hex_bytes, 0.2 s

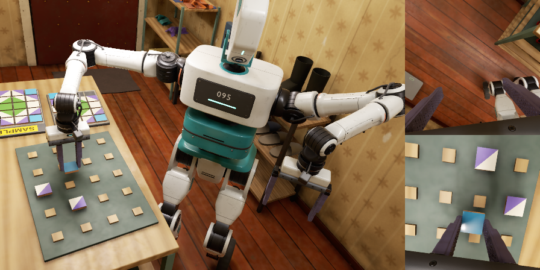R -313 901 911, 0 100 -1, -87 -1 -49, 45. L 393 755 698, 0 100 0, -95 0 31, 128. Base. Camera 971, 11 60 79, 98 -17 0

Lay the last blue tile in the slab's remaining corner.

5B77137FE800800800B9F800800800800800800000800800800
